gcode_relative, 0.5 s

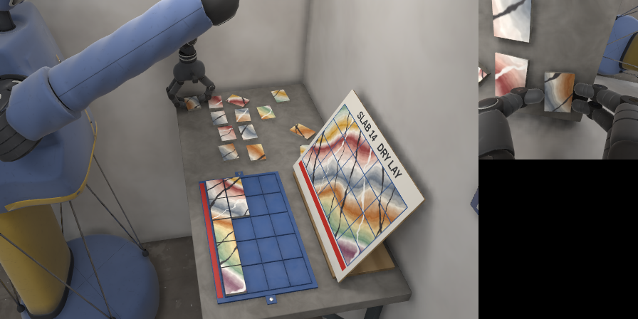R 490 270 850, 0 0 -100, -98 -20 0, 48, tips 0 -36 159, 15 35 160, -15 34 160. Base. Camera 539 -1137 1810, 6 74 -66, 100 -10 -1

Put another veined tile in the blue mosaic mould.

G91 G1 X-0.3 Y0.0 Z-0.6 A0.0 B0.0 C0.0 S38.8
M100 (thumb) 0.0 3.9 0.0
M100 (index) 0.0 -5.7 0.1
M100 (middle) 0.0 -5.5 0.1
